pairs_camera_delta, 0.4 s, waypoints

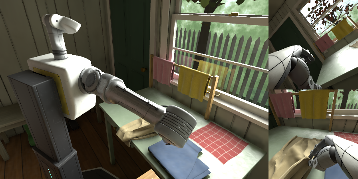R 173 233 1048, -30 51 81, 83 -27 48, 1, tips 17 43 135, 25 60 136, 6 60 135, -11 55 132. L -368 115 1234, 53 39 75, -50 86 -10, 79, tips 11 -4 134, 25 -98 135, 7 -99 135, -11 -99 132. Base. Camera 1598, -2 -89 -46

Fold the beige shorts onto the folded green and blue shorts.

R: position x=+2 y=+5 z=-1 rotation rx=-1.7 ry=+0.5 rz=-0.9 grip=-1 thumb thumb_x=+1 thumb_y=+11 thumb_z=-4 index index_x=-1 index_y=-7 index_z=-3 middle middle_x=+0 middle_y=-4 middle_z=-2 ring ring_x=+0 ring_y=-1 ring_z=+0 | L: position x=+0 y=+0 z=+0 grip=+1 thumb thumb_x=+0 thumb_y=+0 thumb_z=+0 index index_x=+0 index_y=+0 index_z=+0 middle middle_x=+0 middle_y=-1 middle_z=+0 ring ring_x=+0 ring_y=+1 ring_z=+0 | base forward=+0 left=+0 turn_left=+0.0
